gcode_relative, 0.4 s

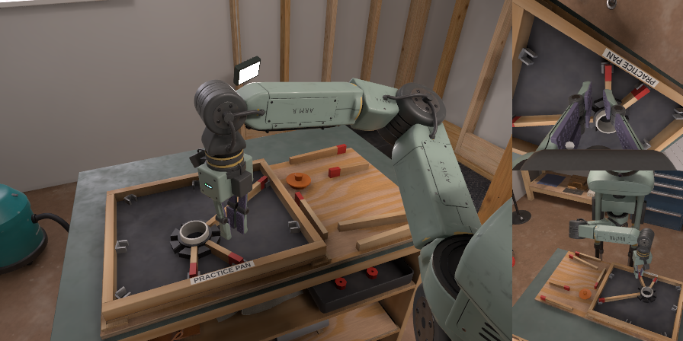R 595 149 100, 1 0 -100, -27 96 0, 18. Base. Camera 157 365 545, 71 -45 -55, -55 -83 -3

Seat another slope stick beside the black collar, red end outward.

G91 G1 X2.2 Y-84.6 Z-1.6 A0.1 B0.3 C-12.7 S17.6
